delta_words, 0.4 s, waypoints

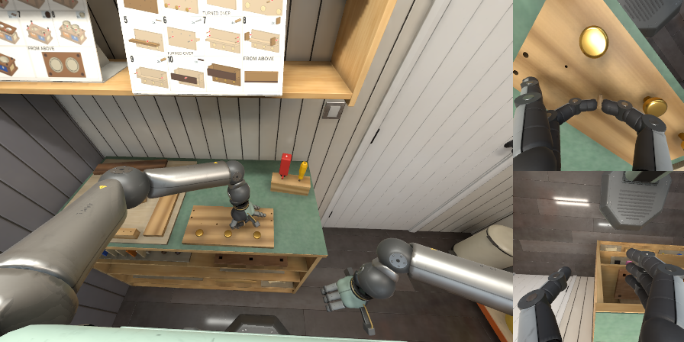R 284 742 111, -1 100 -1, -99 -2 -10, 84, tips 0 -52 145, 23 49 146, 0 50 147, -23 50 147. L -53 743 383, 4 100 1, -80 4 -60, 4, tips 0 13 129, 23 -90 139, 0 -9 130, -23 -91 139. Base. Head 2 47. Camera 1641, 0 73 68, 100 0 0

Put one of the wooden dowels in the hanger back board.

R right 0 open 1t500500500i500500500m500499500r500500500 L left 1 down 6 away 1 close 4t500498498i500499499m500505498r500500500 B500500500 E499500
